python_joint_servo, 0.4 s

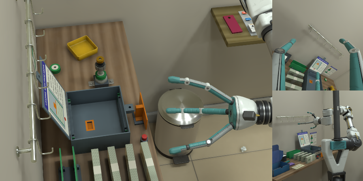R joints 145 14 -68 129 -119 98 -4, 405 147 460, 92 40 -7, 40 -89 20, 175, tips 0 -96 200, 83 48 200, -83 48 200. Torso joints 251. Base. Camera 266 753 1276, 23 -60 -77, -91 -40 4
arm.servo_j([2.526, 0.241, -1.178, 2.258, -2.080, 1.704, -0.068])
arm.gripper.move(0.175)
arm.move_thumb(0.000, -0.096, 0.200)
arm.move_index(0.083, 0.048, 0.200)
arm.move_middle(-0.083, 0.048, 0.200)
torso.move(0.251)
base.move(0.000, 0.000, 0.000)

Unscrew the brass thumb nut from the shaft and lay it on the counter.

arm.servo_j([2.528, 0.236, -1.179, 2.256, -2.081, 1.705, -0.067])
base.move(0.065, -0.087, 0.200)
